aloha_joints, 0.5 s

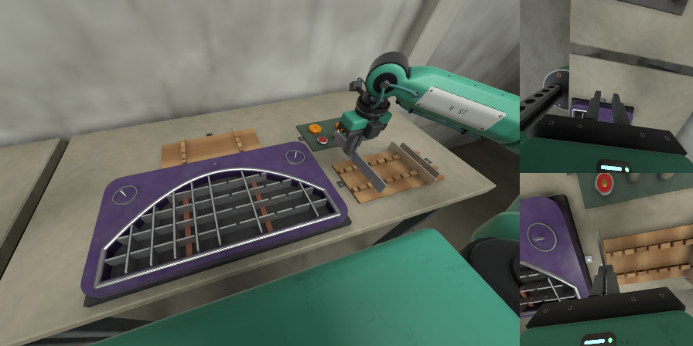R joints 82 79 -72 124 -86 99 46, 439 -392 963, 0 -1 -100, 0 -100 1, 3. L joints 147 83 -120 114 -73 112 -58, 414 482 1106, 0 0 -100, 100 0 0, 22. Torso joints 559. Base. Head -17 50. Camera 127 -22 1345, 61 -19 -77, -29 -96 0
[2.572, 1.453, -2.086, 1.981, -1.272, 1.962, -1.010, 0.20, 1.433, 1.370, -1.258, 2.168, -1.498, 1.736, 0.794, 0.03, 0.559, 0.000, 0.000, 0.000, -0.296, 0.874]

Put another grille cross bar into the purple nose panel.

[2.572, 1.454, -2.086, 1.982, -1.272, 1.962, -1.010, 0.20, 1.443, 1.070, -1.256, 2.239, -1.493, 1.767, 1.162, 0.00, 0.560, 0.000, 0.000, 0.000, -0.296, 0.874]
